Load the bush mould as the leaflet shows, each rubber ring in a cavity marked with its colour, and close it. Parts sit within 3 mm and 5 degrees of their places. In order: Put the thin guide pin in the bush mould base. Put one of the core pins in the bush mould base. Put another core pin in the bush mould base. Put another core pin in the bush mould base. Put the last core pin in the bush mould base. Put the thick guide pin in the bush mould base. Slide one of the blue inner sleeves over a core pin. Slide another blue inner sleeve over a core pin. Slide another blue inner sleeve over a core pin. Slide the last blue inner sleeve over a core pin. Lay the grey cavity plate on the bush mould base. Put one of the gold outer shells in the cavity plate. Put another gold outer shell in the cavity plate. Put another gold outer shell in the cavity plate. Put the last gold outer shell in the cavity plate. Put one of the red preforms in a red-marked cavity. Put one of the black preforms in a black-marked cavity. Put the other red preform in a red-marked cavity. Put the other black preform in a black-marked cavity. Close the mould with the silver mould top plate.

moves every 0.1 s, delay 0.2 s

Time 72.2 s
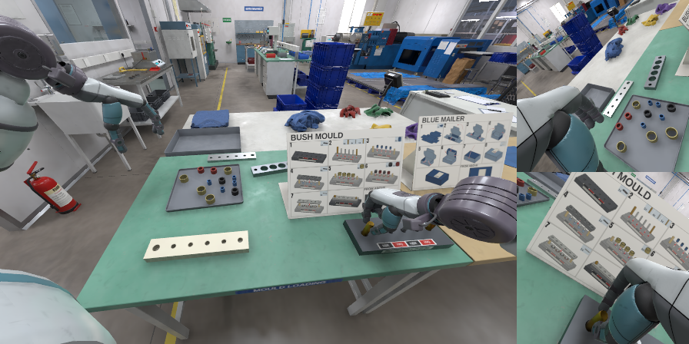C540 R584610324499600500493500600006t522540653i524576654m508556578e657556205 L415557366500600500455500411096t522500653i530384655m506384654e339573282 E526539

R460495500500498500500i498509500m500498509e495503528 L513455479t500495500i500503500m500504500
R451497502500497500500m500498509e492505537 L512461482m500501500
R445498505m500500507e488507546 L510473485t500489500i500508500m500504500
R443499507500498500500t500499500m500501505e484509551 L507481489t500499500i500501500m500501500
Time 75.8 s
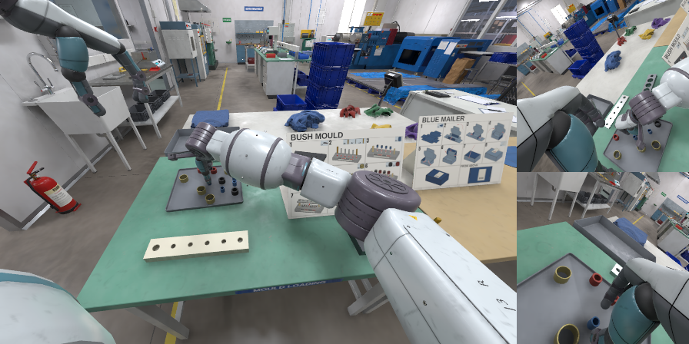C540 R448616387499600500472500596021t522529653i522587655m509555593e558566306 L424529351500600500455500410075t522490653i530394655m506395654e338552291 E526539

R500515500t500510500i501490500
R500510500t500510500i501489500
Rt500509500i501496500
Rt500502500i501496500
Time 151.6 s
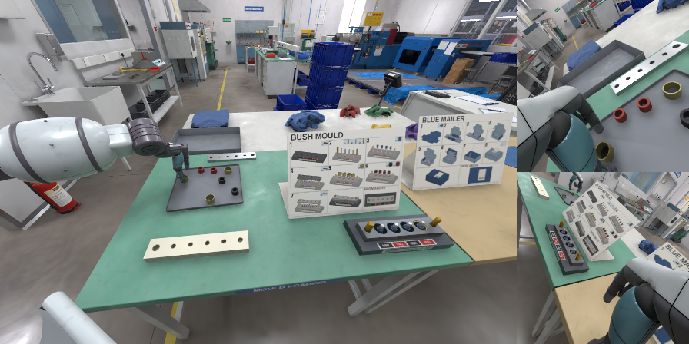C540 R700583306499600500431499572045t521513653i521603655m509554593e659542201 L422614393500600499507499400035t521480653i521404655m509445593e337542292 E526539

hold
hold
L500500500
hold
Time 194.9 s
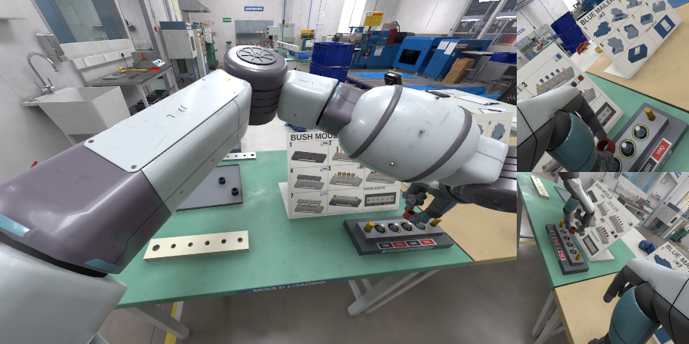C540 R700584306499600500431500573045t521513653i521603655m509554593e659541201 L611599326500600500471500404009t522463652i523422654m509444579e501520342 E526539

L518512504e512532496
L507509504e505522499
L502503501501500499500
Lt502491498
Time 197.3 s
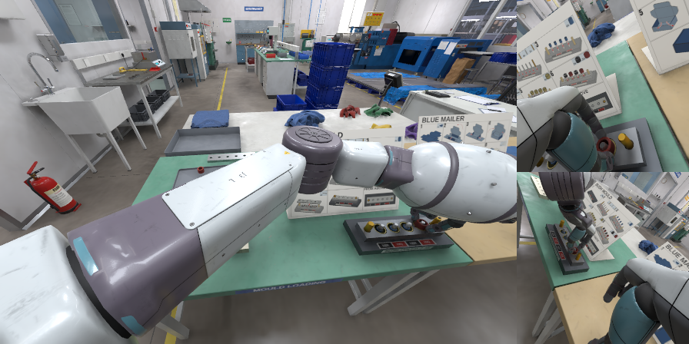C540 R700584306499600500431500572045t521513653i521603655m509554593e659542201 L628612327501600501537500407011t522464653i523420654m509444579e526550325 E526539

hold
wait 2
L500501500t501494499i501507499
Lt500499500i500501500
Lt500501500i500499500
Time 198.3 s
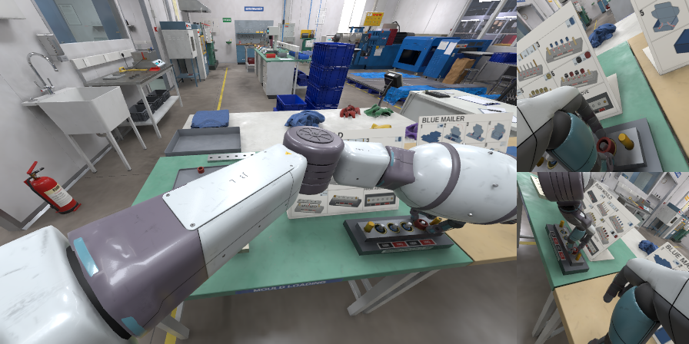C540 R700584306499600500431500572045t521513653i521603655m509554593e659542201 L628612327500600501537501407013t522465653i523419654m509444579e527550325 E526539

L498495500t500510500i499490500m500501506
L491487501499501500500t500512500i499489500m500502509
L480481502t499507500i499493500m500501510e482487517
L466480503500502500500m500500507e471474526
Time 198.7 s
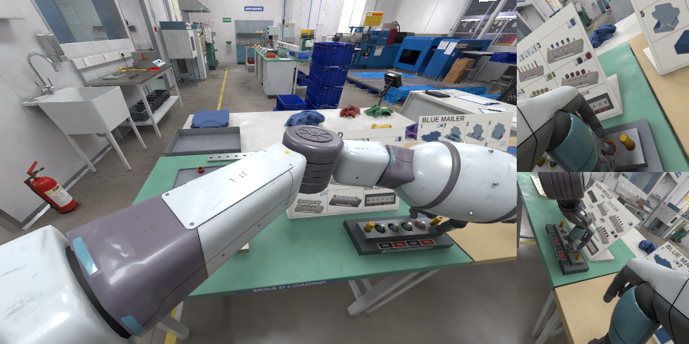C540 R700584306499600500431499572045t521513653i521603655m509554593e659542201 L627611326500600501537501407023t522472653i522412655m509445582e526550325 E526539

L454483503500502500500m500499505e462475531
L446487503499503501500e456474532
L443490502499503501500m500500502e454463529
L443492502499503501500e454448524
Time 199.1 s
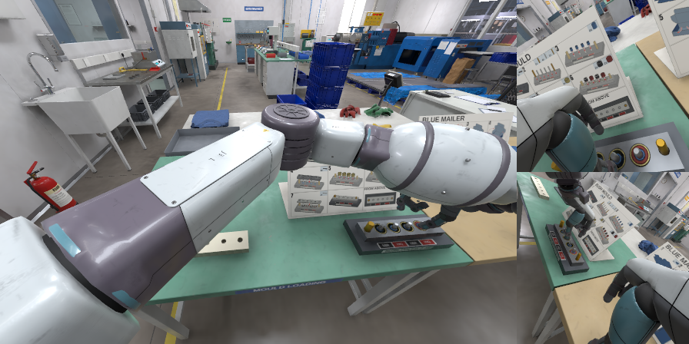C540 R700583306499600500431499572045t521513653i521603655m509554593e659542201 L613604328501600501535501406030t521477653i522407655m509446591e516542334 E526539

L442493501499503501500e457441517
L442495502e456448514
L441496502499502501500e454467516
L441499503499503501500e450482515
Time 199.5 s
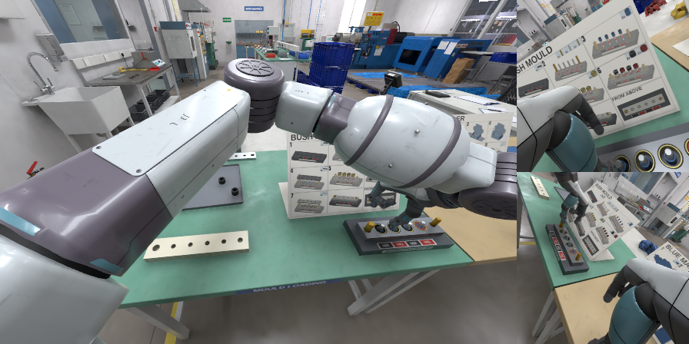C540 R700584306499600499431499572045t521513653i521603655m509554593e659542201 L593601328501600501531501405030t521477653i522407655m509446592e498525344 E526539

L441499503499503501500e451473510
L442499504499503501500e451472507
L442499505499503501500e448482507
L442502506499503501500e443495509
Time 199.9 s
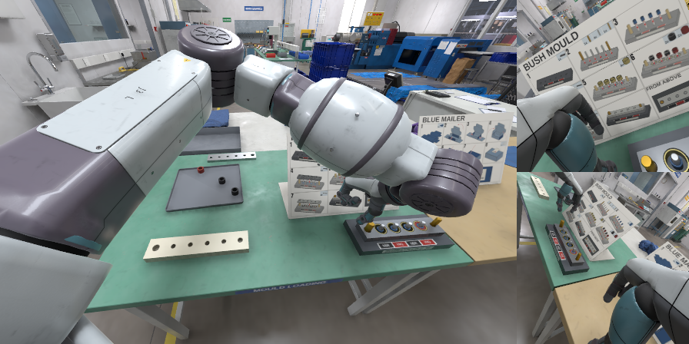C540 R700584306499600499431499572045t521513653i521603655m509554593e659542201 L570600330501600501527501404030t521477653i522407655m509446592e478513350 E526539

L442502509499503501500e440498507
L443503511499503501500e439498504
L444504513499503501500e437500501
L445504516500503501500e435501498
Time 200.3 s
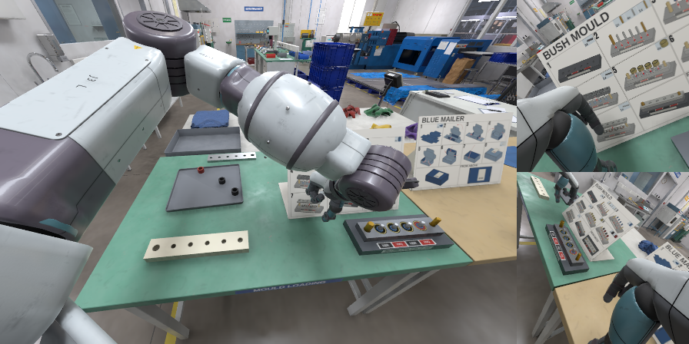C540 R700584306499600500431499572045t521513653i521603655m509554593e659542201 L543601333501600500522500402030t521477653i522407655m509446592e456508353 E526539

L445504518500503501500e433504494
L447505521500503501500
L448506524500503500500
L450507528500503500500
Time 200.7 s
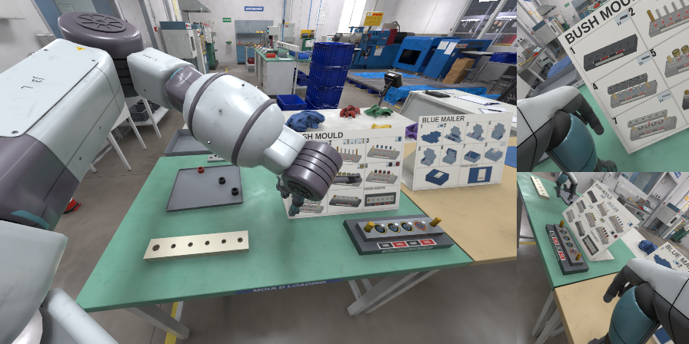C540 R700584306499600500431499572045t521513653i521603655m509554593e659542201 L524602339500600500518500402030t521477653i522407655m509446592e429508353 E526539

L450508530500503500500
L453509533500504501500
L454510534500504500500e441516472
L457512537500503500500e447515472
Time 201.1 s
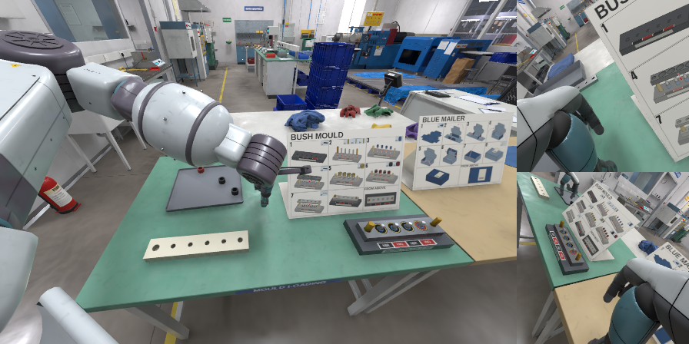C540 R700583306499600500431499572045t521513653i521603655m509554593e659542201 L501605351500600500513499401030t521477653i522407655m509446592e400514347 E526539

L459513538500503500500e452514472
L465516535500503500500e461520476
L472515531501503500500e470524481
L480516521
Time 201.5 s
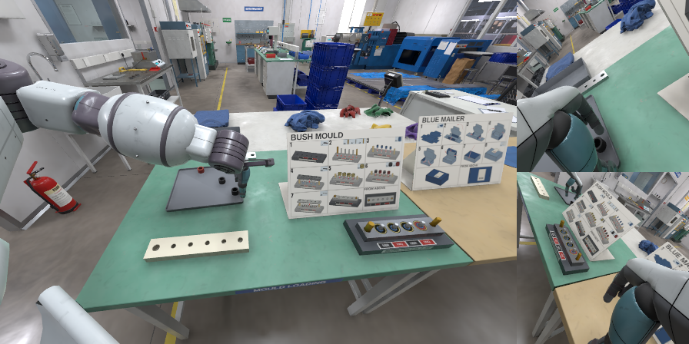C540 R700584306499600499431500573045t521513653i521603655m509554593e659542201 L484610366500600499508499400030t521477653i522407655m509446592e378521336 E526539

L488514513
L495510506
hold
L501500500
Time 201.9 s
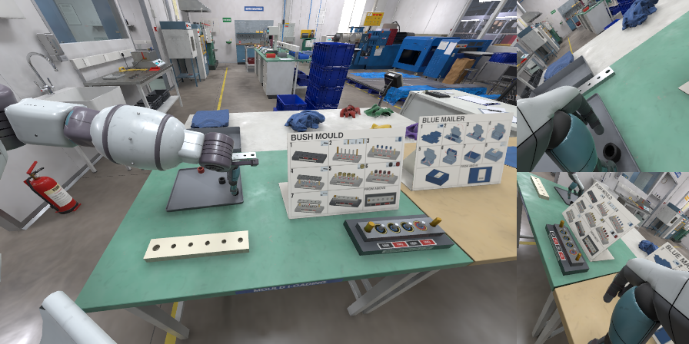C540 R700584306499600499431500572045t521513653i521603655m509554593e659542201 L477617374500600499506499400030t521477653i522407655m509446592e369528330 E526539

hold
hold
L500505499t500497500i500503500
L500510498t500493500i501507500
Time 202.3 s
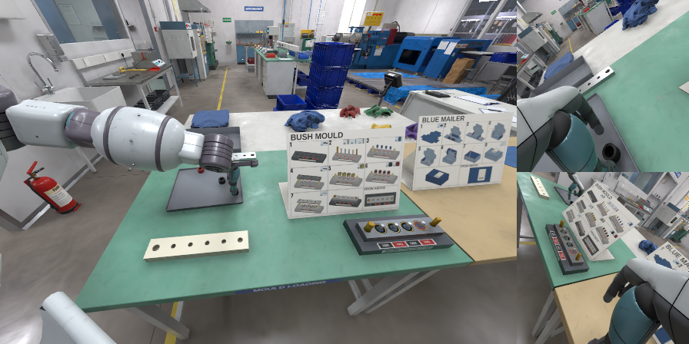C540 R700584306499600500431500572045t521513653i521603655m509554593e659542201 L477617375500600499506499400030t521477653i522407655m509446592e369529330 E526539

L500513498t500490500i501510500
L500512499501500500500t500490500i501511500
Lt500491500i501506500
L499503500t500499500
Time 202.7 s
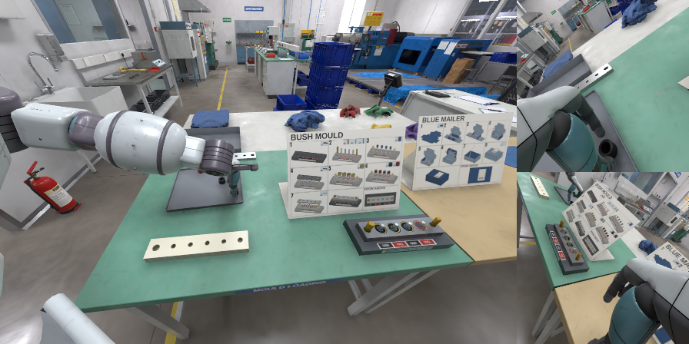C540 R700584306499600499431500572045t521513653i521603655m509554593e659542201 L477620374500600499506499400018t521469653i523415655m509446592e369530331 E526539

Lt501496499i501506499m500500497
L500501500t501492497i501511497m500501496
Li501510497
L500500500t501490498i502510498m500500496
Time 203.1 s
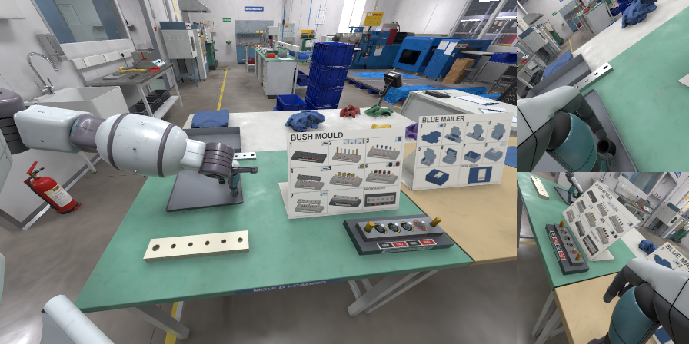C540 R700584306499600500431500572045t521513653i521603655m509554593e659542201 L477622374500600500506500400012t522465653i523420655m509446591e369531331 E526539

L500496500i501509498m500500496
L501491499m500500496
L507486492500501500500t500490498i501510497m500500496
L515483483500502500500e507492506
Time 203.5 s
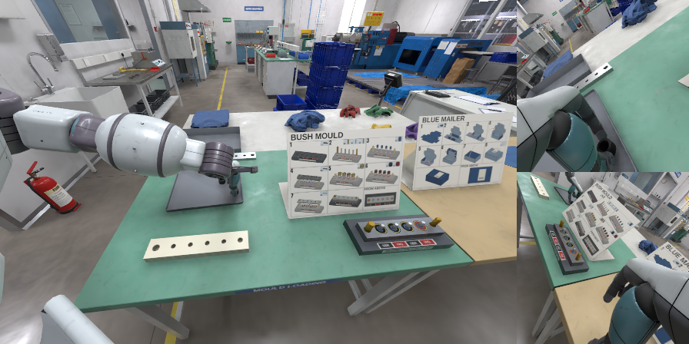C540 R700584306499600499431500572045t521513653i521603655m509554593e659542201 L477621374500600500506500400009t522463652i524422654m509446586e369531331 E526539

L526483473500503500500m500500496e517489512
L534483467500504500500e526486518
L539486463499504500500e533487522
L542486463499504500500t501490498m500499498e542486525
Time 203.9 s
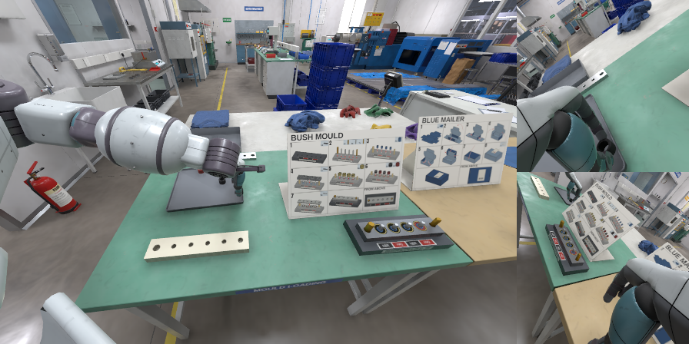C540 R700584306499600500431500572045t521513653i521603655m509554593e659542201 L484615366500600501503501400008t521463653i524423654m509446581e372528333 E526539

L544487464499504501500e547487527
L547486467500504500500e552485527
Re500503500 L547492467499504500500e556489525
L550488471500504500500e560485522
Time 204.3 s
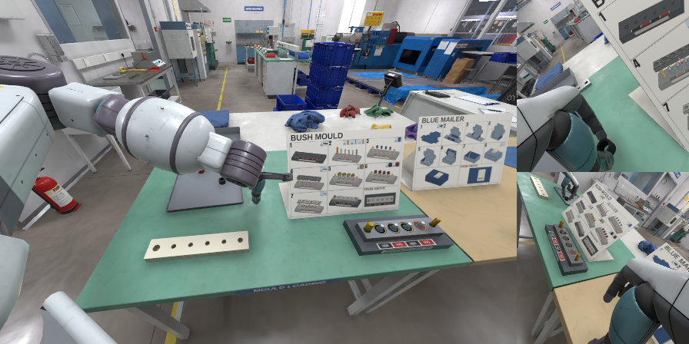C540 R700583306499600500431499572045t521513653i521603655m509554593e659541201 L501609351500600500497500400008t521463653i524423654m509445579e388522342 E526540

L550492473499504501500e561488520
L552489476500504500500e562489516
L553489478500504499500e562489512
L552494479499504500500e562494509
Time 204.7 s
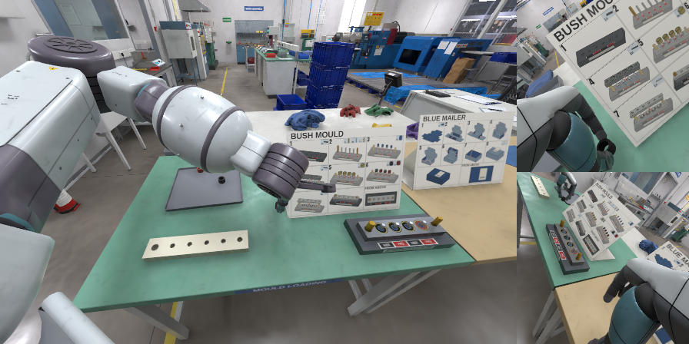C540 R700583306499600499431500572045t521513653i521603655m509554593e659541201 L518604340499600500492500400008t521463653i524423654m509445579e412516351 E526539

L554492483499504500500e561495505
L556493485500504500500e557496504
L556494487500503499500e557496500
L556495489500503499500e554499498
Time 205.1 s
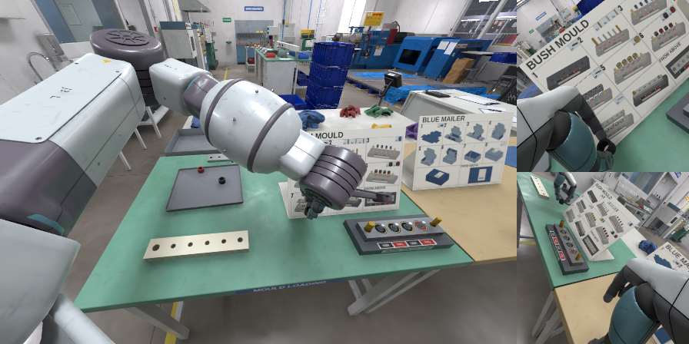C540 R700583306499600500431500573045t521513653i521603655m509554593e659542201 L539601332499600500487500401008t521463653i524423654m509445579e437514355 E526539

L556494492500503499500e552499495
L556496493500503499500e551501493
L557497495500503499500t502490498m500499500e548501492
L557498496500503499500e548504490
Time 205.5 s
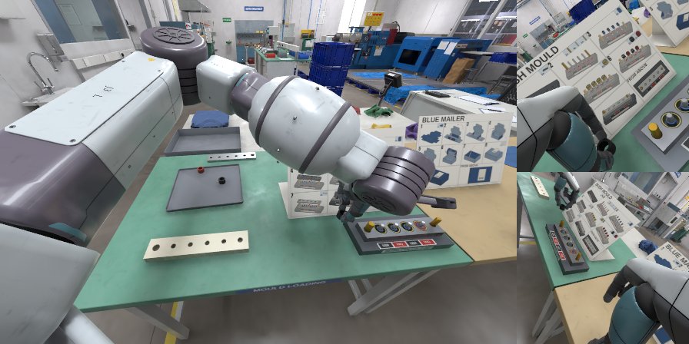C540 R700584306499600499431500573045t521513653i521603655m509554593e659542201 L565599327499600500482500402008t521463653i524423654m509445579e460513354 E526539

L558498498500503499500e547504488
L557500499500503499500e547506486
L557502501e544508486
L556503502501502499500e543509485
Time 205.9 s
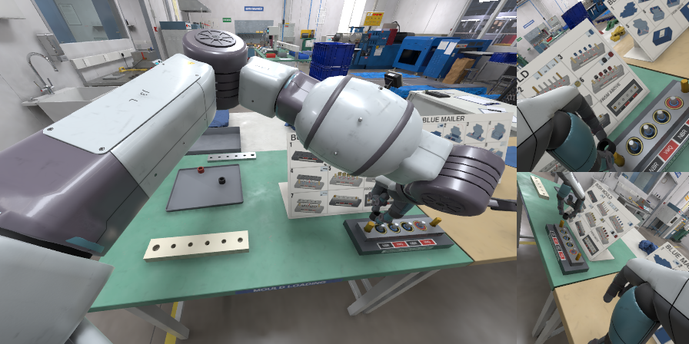C540 R700583306499600499431500573045t521513653i521603655m509554593e659541201 L588598325499600499479499402009t522462653i524422654m509444579e480513350 E526539

L550508503501502499500e538511485
L543511503501502499500e533512486
L530512504
L518513503
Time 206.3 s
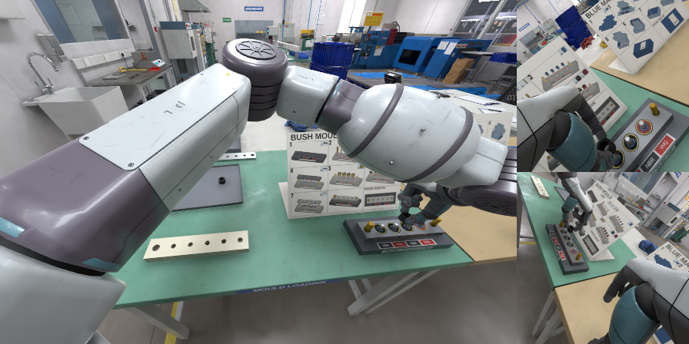C540 R700584306499600499431500573045t521513653i521603655m509554593e659542201 L610600325499600500476499403009t522462653i524422654m509444579e498517343 E526539

L507509502
L501504501500501499500
hold
hold
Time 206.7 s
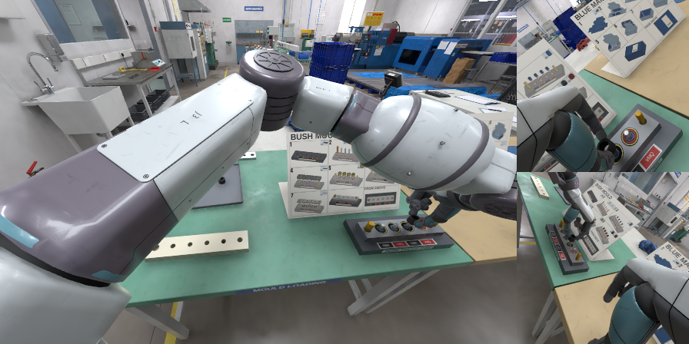C540 R700583306499600499431500572045t521513653i521603655m509554593e659542201 L617604326499600500475500403009t522462653i524422654m509444579e505521340 E526539

L500500500
L501503500
L501509500
L501513500500498500500
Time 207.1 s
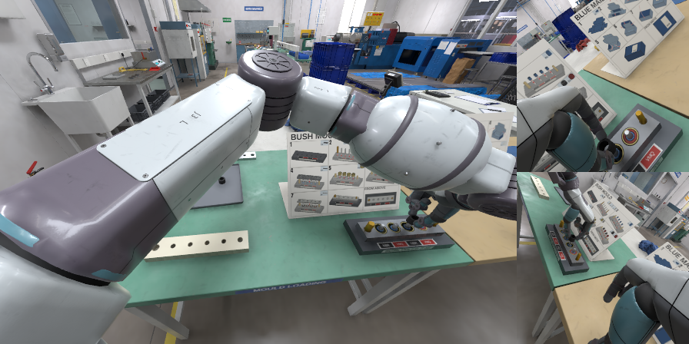C540 R700583306499600500431500572045t521513653i521603655m509554593e659542201 L616604326500600500474500403009t522462653i524422654m509444579e505521340 E526539

L501513500500496500500
L501509500501492500500
L500506500501487500500e510519496
L500503499500482500500e510527496
